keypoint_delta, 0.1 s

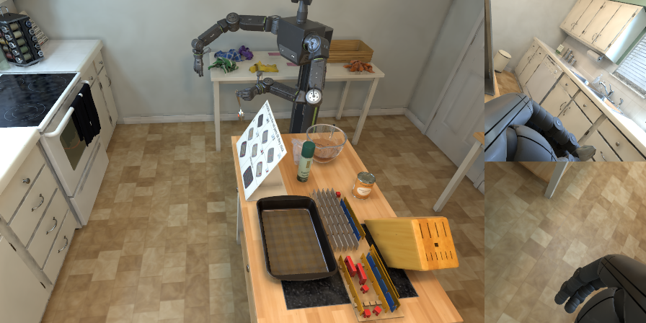R -266 913 2074, 3 85 52, -2 52 -85, 30, tips 13 18 105, 20 60 105, 5 61 105, -8 34 55, -18 33 50. L -1 838 1620, -98 18 5, 6 2 100, 0, tips 13 -33 103, 19 -42 105, 6 -43 104, -9 -36 47, -18 -36 43. Base. Camera 1894, 2 64 77, 100 -3 0

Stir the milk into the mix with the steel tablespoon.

R500500500500497504500502496t500500500m500499501r500500500l500500500 L500500500t504469482i493523485m497516489r500500500l500500500 B500500500
